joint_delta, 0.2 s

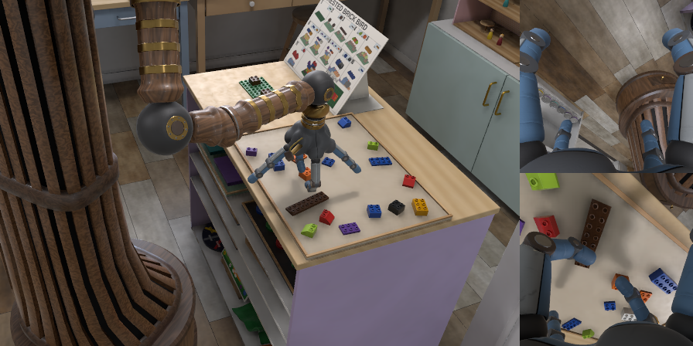R joints -26 -35 54 112 28 -89 -61, 261 -547 846, 0 1 -100, 77 64 1, 47, tips 0 -33 163, 146 0 158, 0 33 163, -146 0 157. L joints -32 24 105 68 -26 -64 85, 428 492 641, 0 0 -100, 85 -53 0, 195, tips 0 110 179, 110 0 179, 0 -110 179, -110 0 179. Torso joints 572. Base. Camera -848 -930 1787, 71 33 -62, 46 -89 5

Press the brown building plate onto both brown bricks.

R511483508489514516478501t500501500i500500500m500500500r500500500 L500500499499499500500500 B500500500
